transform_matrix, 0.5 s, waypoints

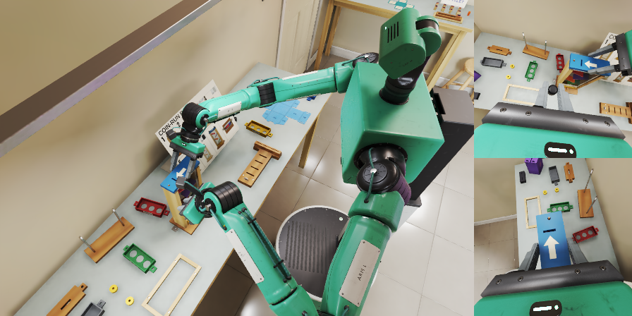R 684 176 1084, 21 56 -80, 94 -35 0, 57. L 604 346 1162, 64 -23 -73, -33 -95 1, 19. Base. Camera 365 753 1936, 12 -61 -78, -98 -19 -1
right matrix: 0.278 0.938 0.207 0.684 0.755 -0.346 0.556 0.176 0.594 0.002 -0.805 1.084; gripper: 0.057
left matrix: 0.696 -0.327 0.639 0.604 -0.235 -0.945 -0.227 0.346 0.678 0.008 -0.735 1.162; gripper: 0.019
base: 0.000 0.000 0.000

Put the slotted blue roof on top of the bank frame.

right matrix: 0.276 0.939 0.205 0.684 0.756 -0.344 0.557 0.176 0.594 0.002 -0.805 1.074; gripper: 0.047
left gripper: 0.000
